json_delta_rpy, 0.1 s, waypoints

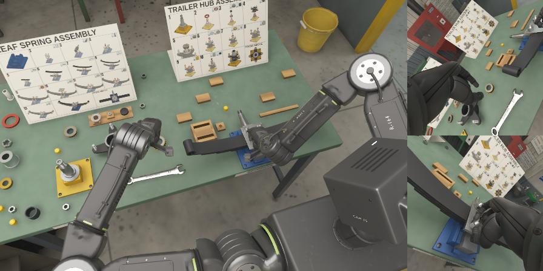R 421 -6 96, 8 -1 -100, 99 -12 8, 5, tips 8 27 90, 16 52 93, 5 37 53, -8 36 47, -19 35 43. L 453 308 233, 1 0 -100, -91 42 -1, 6, tips 12 -26 104, 13 -52 105, 5 -36 63, -8 -34 56, -18 -33 50. Base. Camera 38 318 988, 45 -17 -88, -30 -95 3

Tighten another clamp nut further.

{"right": {"position": {"x": -1.0, "y": -1.8, "z": -1.6}, "rotation": {"roll": 0.0, "pitch": -0.1, "yaw": 4.8}, "grip": 0.09, "thumb": {"thumb_x": 0.1, "thumb_y": -2.0, "thumb_z": -0.1}, "index": {"index_x": 0.0, "index_y": 1.0, "index_z": 0.0}, "middle": {"middle_x": 0.0, "middle_y": 0.0, "middle_z": -0.1}, "ring": {"ring_x": -0.1, "ring_y": -0.8, "ring_z": 0.4}, "little": {"little_x": 0.6, "little_y": -0.9, "little_z": 0.2}}, "left": {"position": {"x": 0.4, "y": -0.5, "z": -0.2}, "rotation": {"roll": 0.0, "pitch": 0.1, "yaw": -0.4}, "grip": 0.06, "thumb": {"thumb_x": -0.4, "thumb_y": -0.2, "thumb_z": 0.4}, "index": {"index_x": -0.5, "index_y": -0.6, "index_z": 0.1}, "middle": {"middle_x": -0.1, "middle_y": 0.2, "middle_z": -0.7}, "ring": {"ring_x": -0.1, "ring_y": 0.1, "ring_z": -0.7}, "little": {"little_x": 0.4, "little_y": 0.0, "little_z": 0.0}}, "base": {"forward": 0.3, "left": 0.0, "turn_left": 0.0}}
